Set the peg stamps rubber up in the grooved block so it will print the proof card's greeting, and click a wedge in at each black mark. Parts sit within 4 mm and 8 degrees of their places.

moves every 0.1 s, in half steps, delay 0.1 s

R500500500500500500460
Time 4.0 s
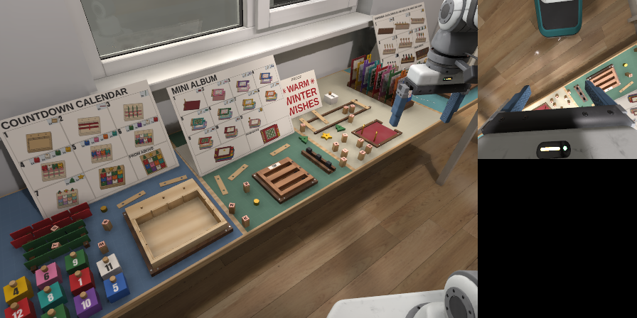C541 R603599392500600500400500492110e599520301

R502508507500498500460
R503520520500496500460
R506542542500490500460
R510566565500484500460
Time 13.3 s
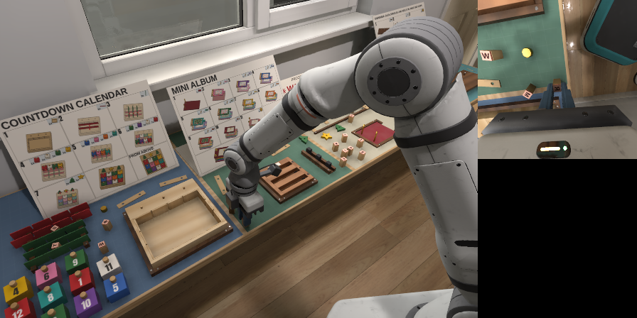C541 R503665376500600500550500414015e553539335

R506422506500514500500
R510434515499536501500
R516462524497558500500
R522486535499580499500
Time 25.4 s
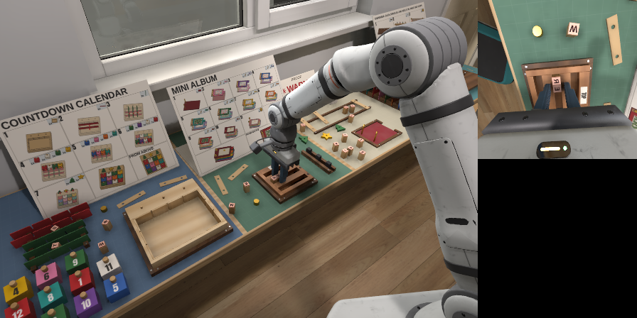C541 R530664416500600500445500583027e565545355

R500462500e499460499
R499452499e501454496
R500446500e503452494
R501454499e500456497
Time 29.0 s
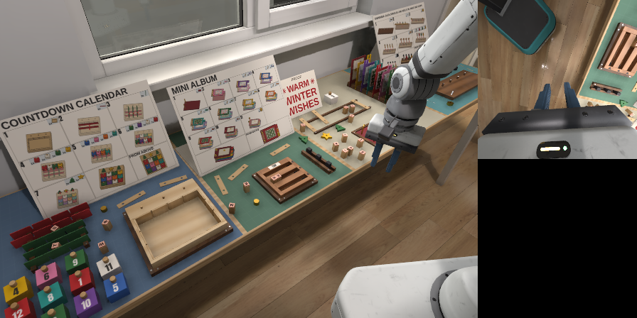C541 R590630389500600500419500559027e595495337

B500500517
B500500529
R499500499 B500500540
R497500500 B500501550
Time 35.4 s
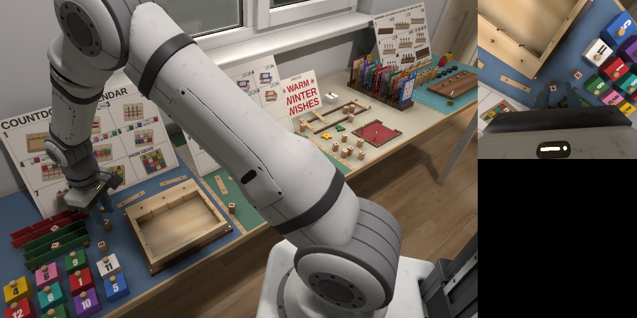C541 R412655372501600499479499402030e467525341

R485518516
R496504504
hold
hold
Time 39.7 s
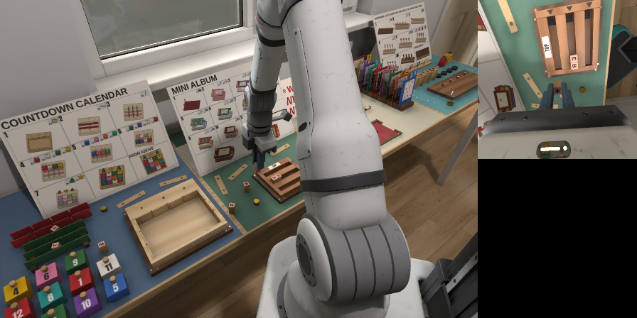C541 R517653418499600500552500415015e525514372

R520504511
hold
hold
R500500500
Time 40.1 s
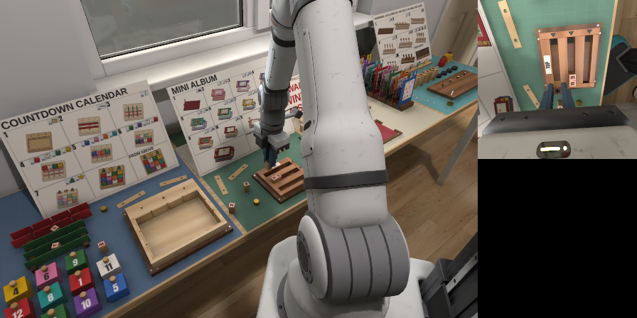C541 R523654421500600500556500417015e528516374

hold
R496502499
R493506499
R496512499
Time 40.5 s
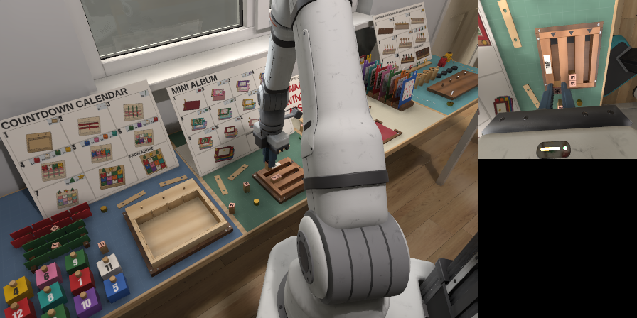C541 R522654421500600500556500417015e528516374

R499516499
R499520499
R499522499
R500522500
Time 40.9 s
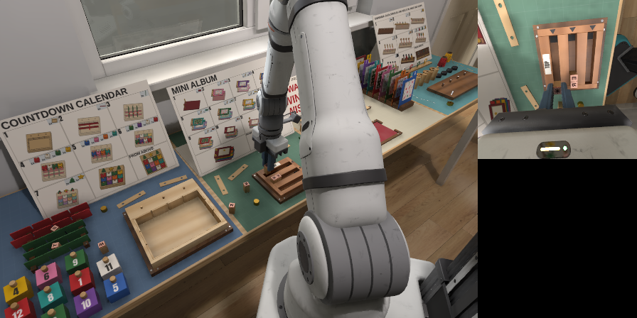C541 R522658421500600500556500417015e527518376

R500522500
R499520499
R497514500
R499508499
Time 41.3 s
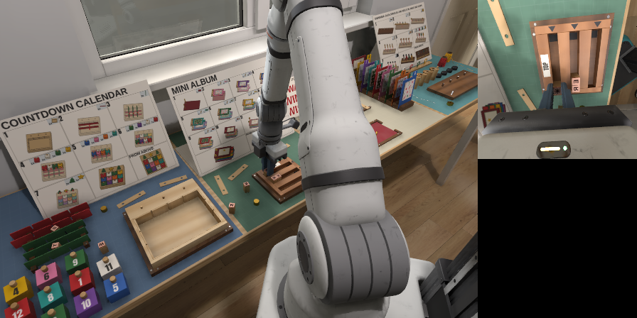C541 R522663421500600500556500417015e527521379

R500506500
R500504500
hold
hold
R500500500500500500512
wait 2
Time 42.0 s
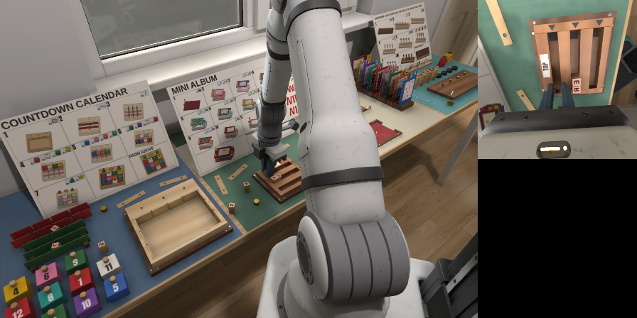C541 R522664421500600500556500417015e527522379

hold
hold
R500500500
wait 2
R500486500
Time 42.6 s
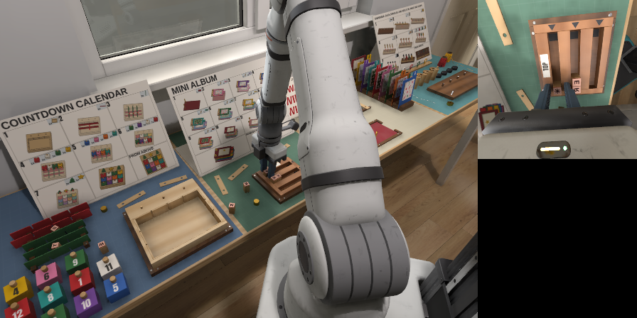C541 R522664421500600500556500417027e527522379

R499470499500502500500
R493454490500508500500
R481448476499514501503
R462464455499528501500
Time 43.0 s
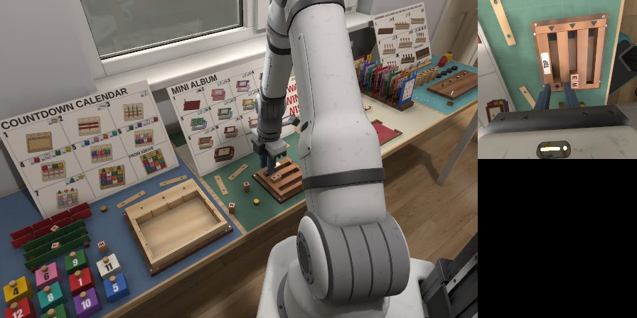C541 R521658420500600500553500415027e527518376

R444486435500544500500
R425498417499558499500
R416504405499564499500
R423512409500560500500
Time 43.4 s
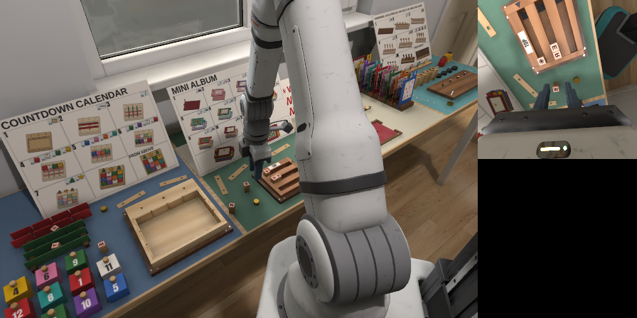C541 R509653407500600500525500403030e519511367

R433522422499552501500
R452522446499538501500
R471516467499524501500
R487508485
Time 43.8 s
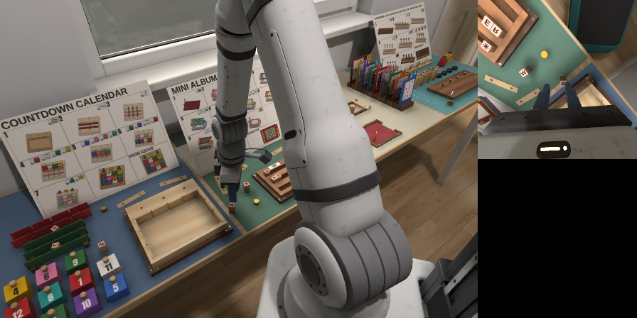C541 R495657390500600500487500401030e508511362

hold
R500500500500500500500
hold
hold
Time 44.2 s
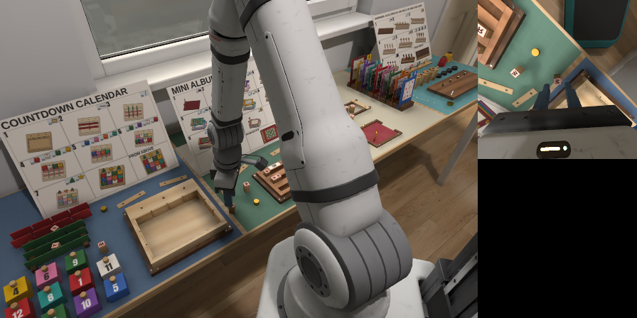C541 R493658388500600500482500402030e506511362

R501510499
R501520499
R500526500
R500524500
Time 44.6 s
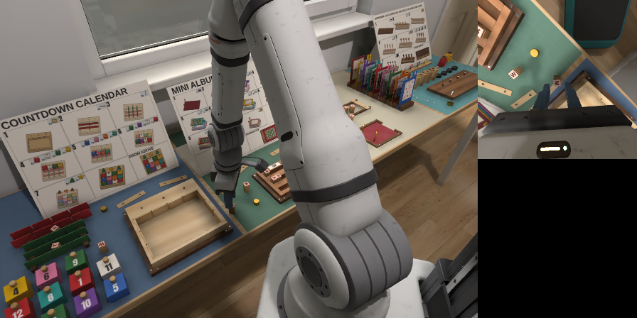C541 R493660388500600500482500402030e506513364

R500520500
R500516500
R500512500
R500506500
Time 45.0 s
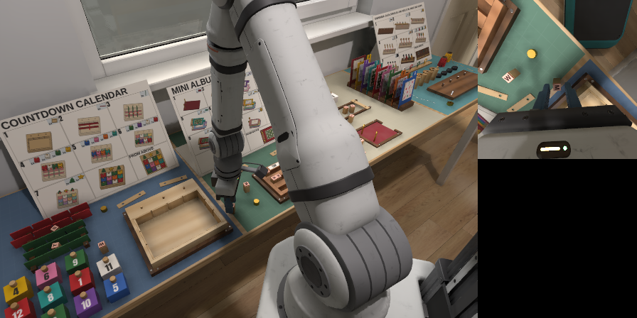C541 R493665388500600500482500402030e504516367

hold
hold
R500500500500502500477
hold
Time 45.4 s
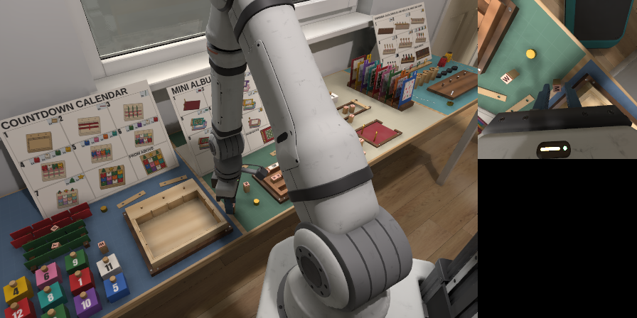C541 R493666388500600500482500402030e504517368

hold
hold
hold
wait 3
R500482500
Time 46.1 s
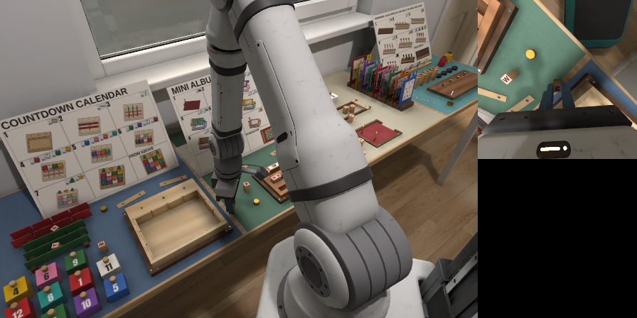C541 R493666388500600500481500402015e504517368

R501460501
R503434503500506500500
R507420507500516500500
R519436518500538500500
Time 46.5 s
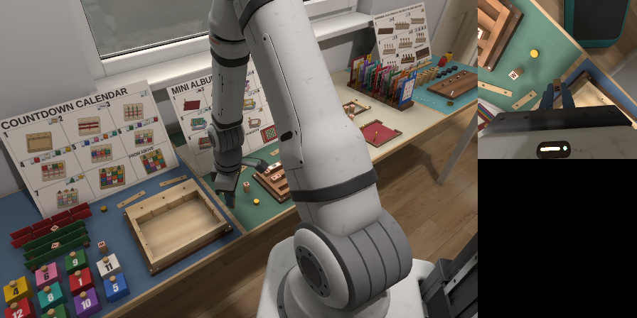C541 R494658388500600500480500402015e507511362

R530464532500562500500
R540488547499584501500
R546496553500598500500
R551500554500604500500
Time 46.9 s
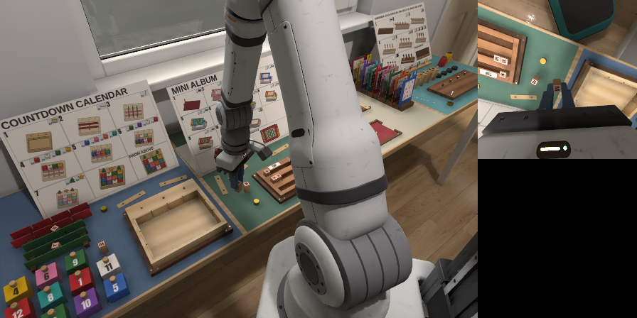C541 R500648395499600500440500420015e515506358

R549500556500606500500
R551504554500606500500
R551506554500606500500
R551512554500606500500
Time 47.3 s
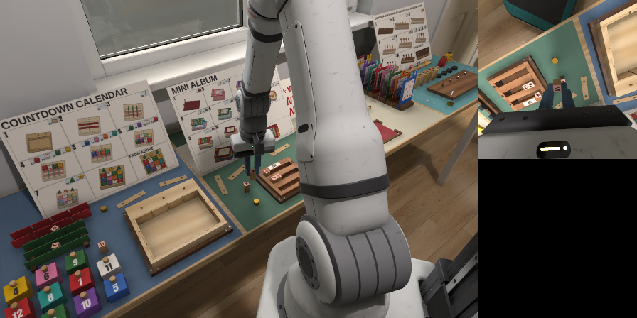C541 R511649407499600500401499487015e521508364

R551520554500604500500
R545522552501596499500
R540522545501586499500
R529516531500562500500
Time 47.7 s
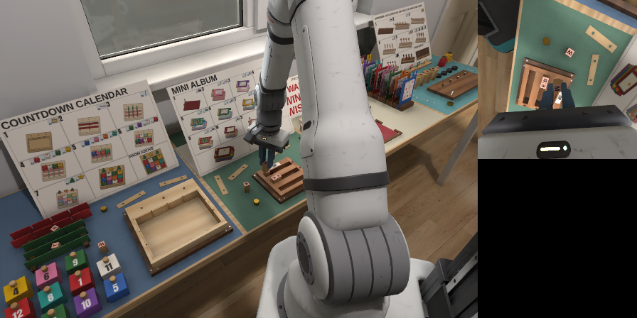C541 R521652418500600500420500560015e527514371

R517510519500538500500
R507504510501518499500
hold
R500500500500500500500
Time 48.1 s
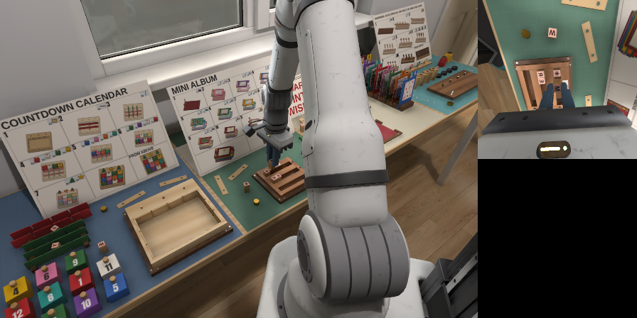C541 R526655423500600500444500583015e530517375

hold
hold
R499508499
R497516497
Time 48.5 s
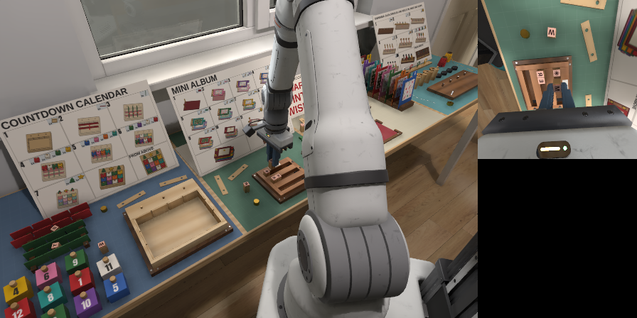C541 R526655423500600500444500583015e530517375

R497520497
R499522499
R500522500
R500520500
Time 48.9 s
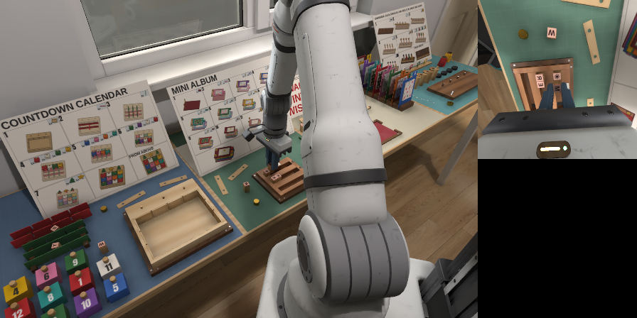C541 R525659423500600500444500583015e529519377

R499518499
R499516499
R499510499
R500506500
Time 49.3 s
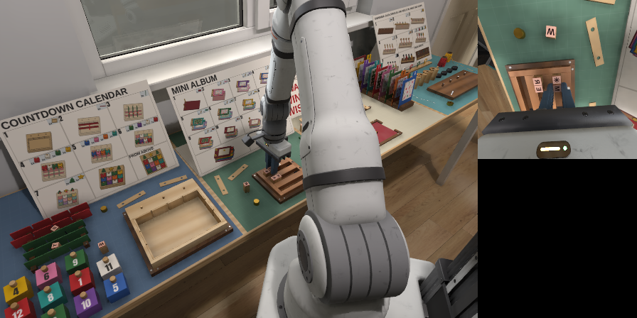C541 R525663423500600500444500583015e529522380

hold
hold
R500502500500500500512
hold
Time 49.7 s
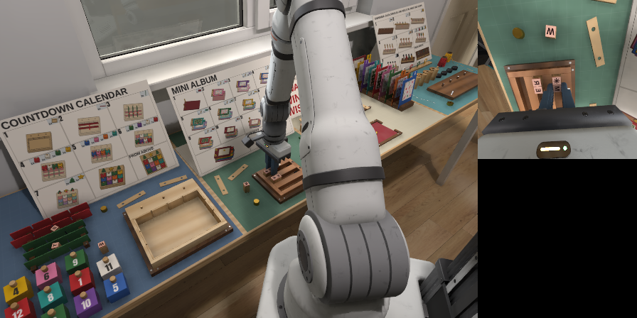C541 R525664423500600500444500583015e529523380

hold
hold
hold
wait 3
R500482500
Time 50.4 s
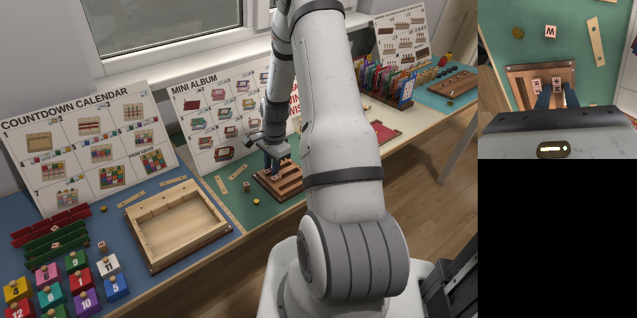C541 R525664423500600500444500583027e529523380

R497460497
R483436492500496500500
R464422485500490500507
R434438470500478500500
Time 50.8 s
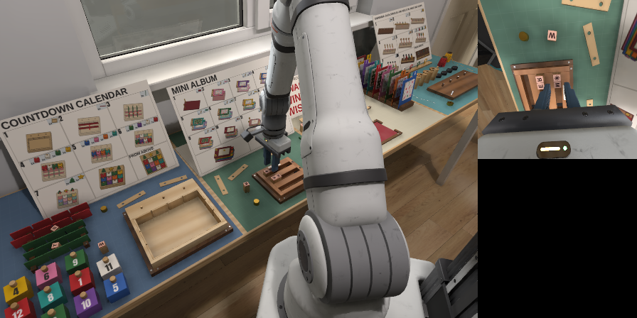C541 R523656422500600500443500582027e528517375

R406464456500470500500
R384486447500464500500
R374496443499460501500
R372500440499460501500
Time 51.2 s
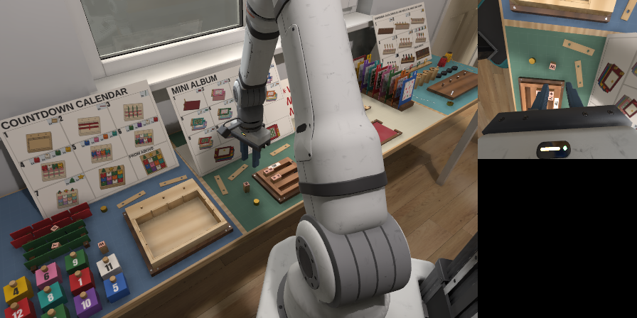C541 R505647413500600501428500569034e518510365

R372500440499460501500
R369500440500458500500
R369500440500458500500
R370500442499460501500
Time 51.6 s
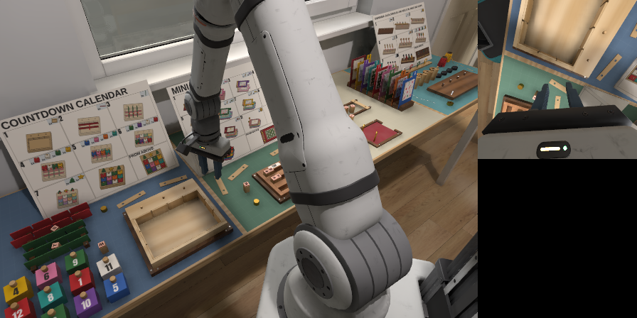C541 R477647401501600501410500544034e503510358

R370500442499460501500
R370504439499460501500
R370508439499458501500
R370514442499458501500
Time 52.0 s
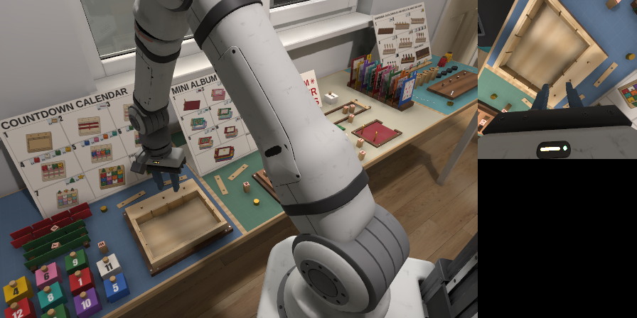C541 R449647388501600500401501515034e487513350

R370520442499460501500
R369522440499460501500
R369524440500458503500
R370524442500458503500
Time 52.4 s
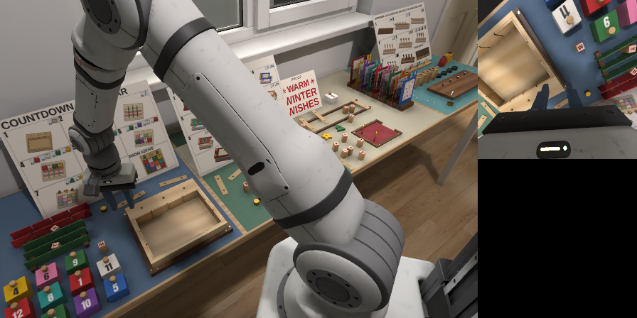C541 R421650375501600500401501484034e472521343

R373524442499460501500
R380524446499464501500
R394522451500468503500
R424516466500476503500
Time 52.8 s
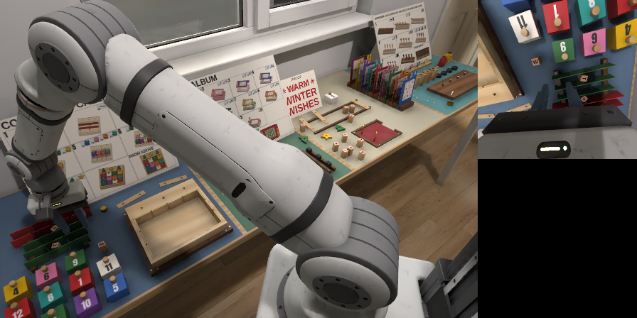C541 R393655363501600500410500455034e457535336

R454510481500484500500
R479504493
hold
R500500500
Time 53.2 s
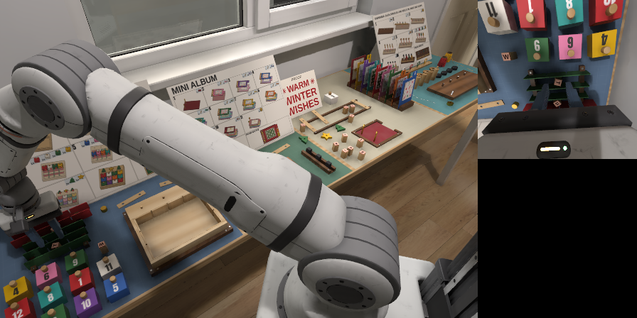C541 R382658358501600500417501444034e451543333

hold
R500502500
R500510500
R500520500
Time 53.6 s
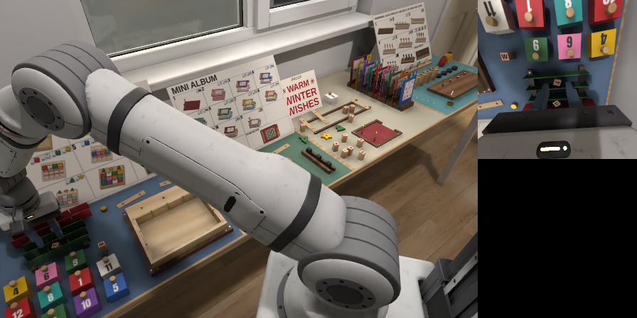C541 R382658358500600500417500444034e451543333

R500528500499502501500
R500528500
R503522500
R501518501
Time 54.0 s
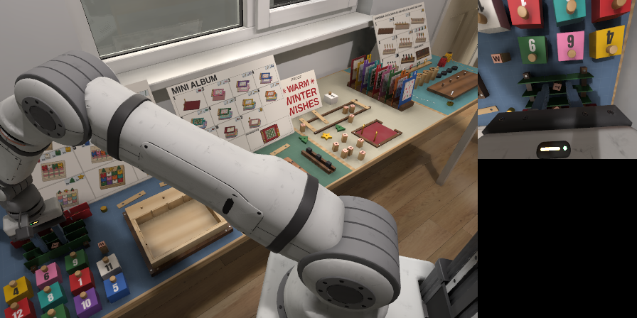C541 R382664358500600499416499445034e450546334

R500510500
R500506500
hold
R500500500501500501473
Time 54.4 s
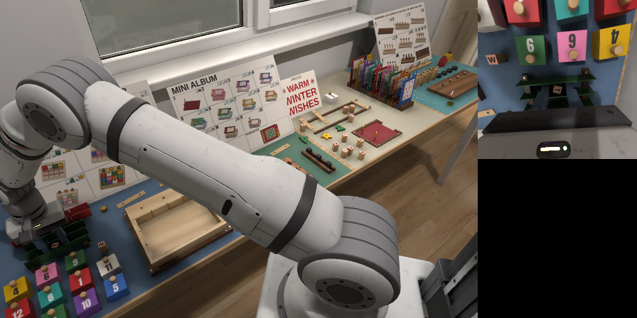C541 R382666358500600499416499445034e449548334

hold
R500498500500500500500
hold
hold
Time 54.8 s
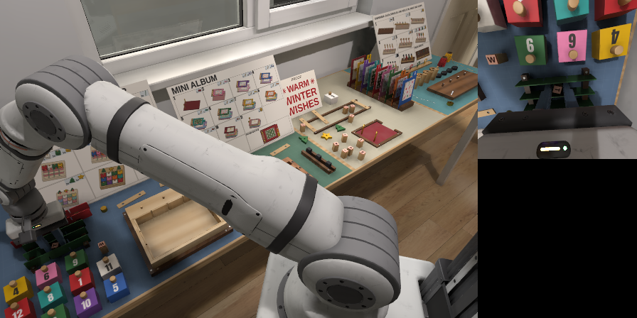C541 R382666358499600500416499445019e449548334

hold
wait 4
R500492500
R500480500
R501464501
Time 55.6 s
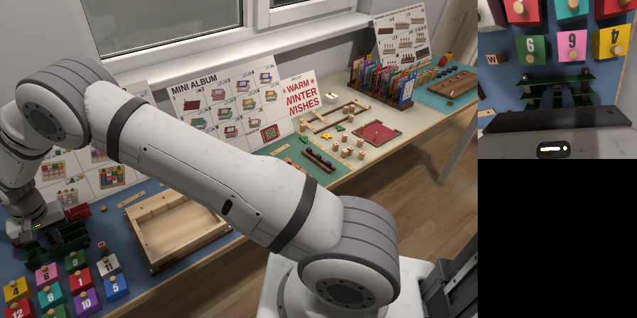C541 R382666358499600500416499445015e449548334

R501454501
R504444501
R511440503500504500500
R537450513500510500500
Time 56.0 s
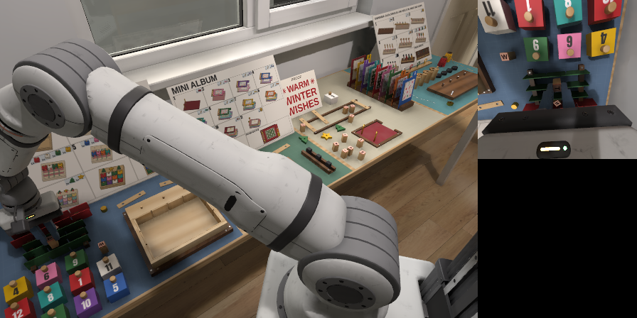C541 R382656358499600500416499445015e452541333

R564468526499518499500
R593484536499528499500
R614494546501534499500
R627498550501536499500
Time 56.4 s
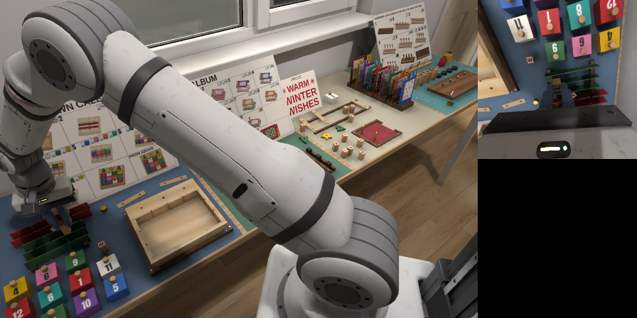C541 R395649363499600499410499457015e461530335

R630500553499538499500
R631502554499540499500
R631500554501538499500
R631500551501538499500
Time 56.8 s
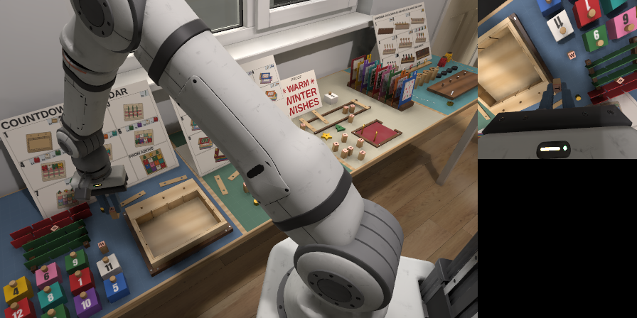C541 R423649374499600499401499484015e474519342

R631500551499538499500
R631500554499538499500
R630500556501538499500
R630500553501540499500
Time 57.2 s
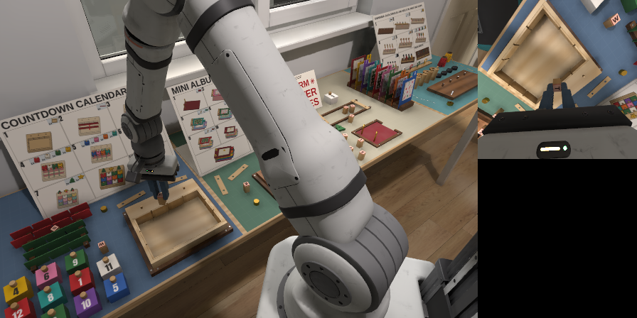C541 R452649385499600499401499513015e489512350

R630500553501538499500
R631500554500538497500
R631500554500538497500
R631502554500538500500
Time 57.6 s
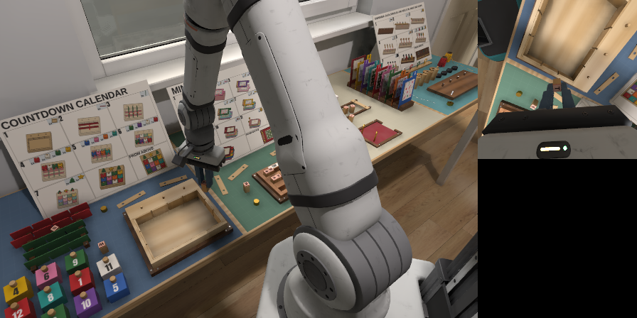C541 R480649396499600500409499541015e504509357

R631502554500538500500
R631500554500540497500
R630500553500538497500
R621500550501534499500
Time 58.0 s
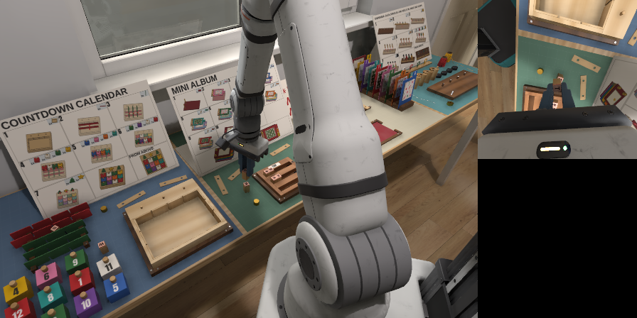C541 R509649407499600499425500566015e520509364

R608502546501532499500
R578512534500524497500
R548524522500514497500
R521530512501506499500
